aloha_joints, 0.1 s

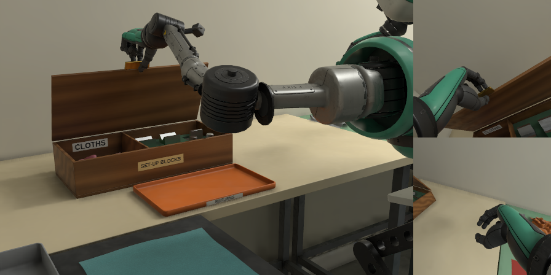R joints 116 80 -86 119 97 -60 52, 495 -210 242, 0 51 -86, 100 0 0, 18, tips 15 31 124, 24 63 125, 6 63 125, -10 41 66, -21 39 60. L joints 91 80 -62 94 69 -40 20, 643 450 293, 58 0 -82, -82 -1 -58, 16, tips 15 -31 124, 24 -62 125, 6 -62 125, -10 -40 66, -22 -39 59. Torso joints 205. Base. Camera -514 946 434, 82 -50 -27, -52 -85 -1
[1.585, 1.396, -1.073, 1.633, 1.204, -0.693, 0.357, 0.17, 0.015, -0.031, 0.124, 0.024, -0.062, 0.125, 0.006, -0.062, 0.125, -0.010, -0.040, 0.066, -0.022, -0.039, 0.059, 2.032, 1.397, -1.502, 2.073, 1.697, -1.052, 0.902, 0.19, 0.015, 0.031, 0.124, 0.024, 0.063, 0.125, 0.006, 0.063, 0.125, -0.010, 0.041, 0.066, -0.021, 0.039, 0.060, 0.205, 0.000, 0.000, 0.000]

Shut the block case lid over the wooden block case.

[1.563, 1.442, -1.077, 1.678, 1.208, -0.648, 0.374, 0.16, 0.015, -0.031, 0.125, 0.024, -0.062, 0.126, 0.006, -0.063, 0.125, -0.010, -0.040, 0.067, -0.021, -0.039, 0.059, 2.033, 1.397, -1.502, 2.074, 1.697, -1.052, 0.902, 0.19, 0.015, 0.030, 0.124, 0.024, 0.064, 0.125, 0.006, 0.064, 0.125, -0.010, 0.041, 0.066, -0.021, 0.040, 0.059, 0.205, 0.000, 0.000, 0.000]
